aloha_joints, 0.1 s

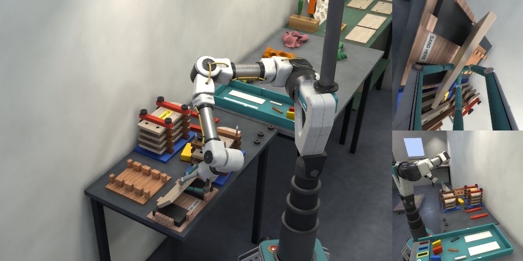R joints 103 -5 -117 96 -111 95 -39, 514 28 107, 55 -44 -72, 56 -45 70, 6, tips 0 -16 195, 3 5 195, -3 5 195. Torso joints 361. Base. Camera 631 1566 1437, -9 -82 -57, -99 11 0
[1.803, -0.086, -2.044, 1.671, -1.929, 1.657, -0.683, 0.04, 0.000, -0.016, 0.195, 0.003, 0.005, 0.195, -0.003, 0.005, 0.195, 0.361, 0.000, 0.000, 0.000]

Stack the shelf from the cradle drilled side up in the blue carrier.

[1.855, 0.013, -1.958, 1.701, -1.841, 1.626, -0.779, 0.30, 0.000, 0.018, 0.180, -0.035, -0.020, 0.169, 0.035, -0.020, 0.169, 0.362, 0.000, 0.000, 0.000]
